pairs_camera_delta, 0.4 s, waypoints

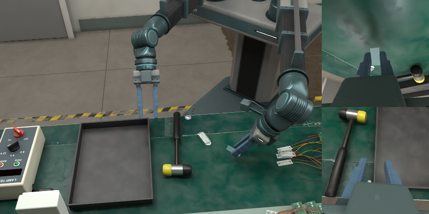R -39 24 1030, 5 100 -2, -100 5 0, 34. L 222 124 963, -38 52 76, -43 63 -65, 16. Camera 789, -4 -74 -68

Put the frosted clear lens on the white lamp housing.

R: position x=+0 y=+0 z=+0 | L: position x=-42 y=-23 z=+28 rotation rx=+0.8 ry=+14.8 rz=+13.8 grip=-4
